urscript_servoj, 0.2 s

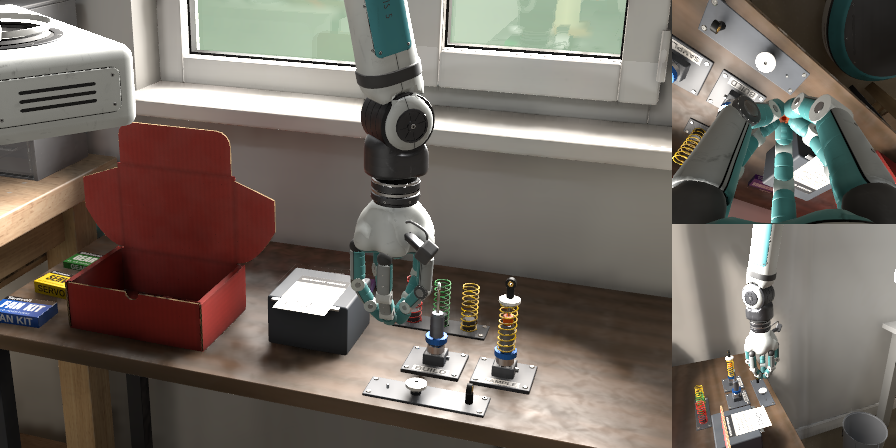R joints 13 57 110 -1 13 -121, 499 -103 116, 0 0 -100, -32 95 -1, 8, tips 0 -11 147, 11 -3 146, 7 10 147, -7 10 147, -12 -4 147. Torso joints 888. Base. Camera -226 -966 661, 55 75 -36, 81 -59 1
servoj([0.2304, 1.0008, 1.9118, -0.0111, 0.2226, -2.1176])
rq_move(242)
set_thumb([0.000, -0.011, 0.147])
set_index([0.011, -0.003, 0.146])
set_middle([0.007, 0.010, 0.147])
set_ring([-0.007, 0.010, 0.147])
set_little([-0.012, -0.004, 0.147])
set_torso([0.888])
set_base([0.000, 0.000, 0.0000])

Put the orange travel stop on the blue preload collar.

servoj([0.2208, 0.9345, 1.9087, 0.0010, 0.3014, -2.2776])
rq_move(255)
set_thumb([0.000, -0.002, 0.142])
set_index([0.004, -0.001, 0.142])
set_middle([0.000, 0.001, 0.140])
set_ring([-0.001, 0.002, 0.141])
set_little([-0.003, -0.001, 0.142])
